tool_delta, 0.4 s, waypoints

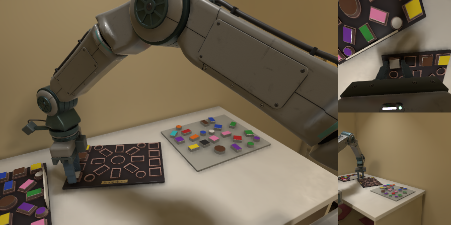R -266 443 514, 0 100 -1, -9 1 100, 35. Base. Camera 469, 0 45 89, 100 1 0

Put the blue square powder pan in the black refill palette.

R471514474500500504500
